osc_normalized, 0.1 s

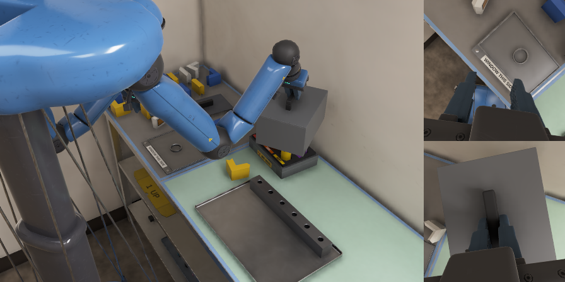R 529 -498 344, 49 -7 -87, -12 -99 1, 16. L 458 26 212, 34 0 -94, 0 -100 0, 50. Base. Camera -679 -702 1104, 73 30 -62, 36 -93 -3

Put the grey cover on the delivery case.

[0.131, 0.050, 0.019, -0.009, 0.006, 0.244, 0.82, 0.000, 0.000, 0.000, 0.000, 0.000, 0.000, -0.05, 0.000, 0.000, 0.000]
